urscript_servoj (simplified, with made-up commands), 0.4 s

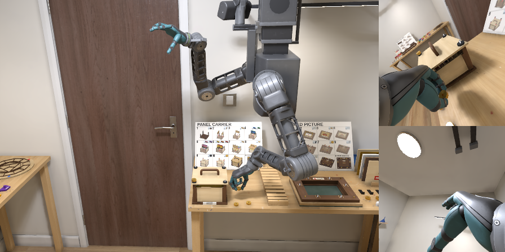R joints 61 7 -34 119 19 -56 50, 503 91 835, 53 77 -34, 48 6 88, 96, tips 15 -12 123, 21 106 124, 4 106 125, -13 107 122. L joints -26 31 -63 115 -49 -69 83, 146 62 79, 1 0 -100, -100 -4 -1, 16, tips 15 -32 124, 24 -64 125, 6 -63 125, -10 -43 56. Torso joints 654. Base. Camera 210 1599 992, 11 -93 -35, -99 -11 -3
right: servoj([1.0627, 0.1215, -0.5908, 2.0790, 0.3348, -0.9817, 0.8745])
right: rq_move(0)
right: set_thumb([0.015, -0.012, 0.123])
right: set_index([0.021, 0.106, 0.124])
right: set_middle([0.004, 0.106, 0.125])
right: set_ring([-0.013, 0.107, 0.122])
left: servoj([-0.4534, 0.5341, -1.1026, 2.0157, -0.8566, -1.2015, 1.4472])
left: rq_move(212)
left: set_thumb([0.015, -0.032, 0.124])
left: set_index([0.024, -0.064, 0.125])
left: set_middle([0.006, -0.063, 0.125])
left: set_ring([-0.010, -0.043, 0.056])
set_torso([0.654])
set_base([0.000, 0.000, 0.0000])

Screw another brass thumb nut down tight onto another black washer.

right: servoj([1.0637, 0.1216, -0.5907, 2.0784, 0.3355, -0.9819, 0.8741])
left: servoj([-0.4459, 0.5186, -1.0941, 2.2635, -0.7923, -1.3736, 1.2361])
left: rq_move(253)
left: set_thumb([0.017, -0.051, 0.117])
left: set_index([0.022, -0.054, 0.122])
left: set_middle([0.006, -0.053, 0.121])
set_base([0.000, 0.000, -0.0001])
